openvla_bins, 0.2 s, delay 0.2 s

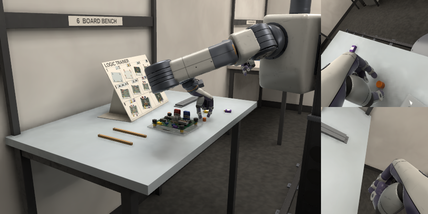R 480 -188 1678, 1 96 26, -64 -20 74, 0, tips 21 44 80, 17 48 125, 6 44 74, -10 40 66, -23 39 60. L 202 37 1372, 1 97 26, -89 13 -45, 16, tips 15 -25 125, 15 -69 126, 6 -44 74, -10 -40 66, -21 -39 60. Base. Camera 433, 0 -96 -27

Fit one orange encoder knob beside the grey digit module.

128 128 128 128 128 128 0 128 128 128 128 128 128 128 128 128 128 128 128 128 128 128 128 129 128 128 128 128 43 128 128 128 128 128 128 128 128 128 128 128 128 128 128 128 128 128 128
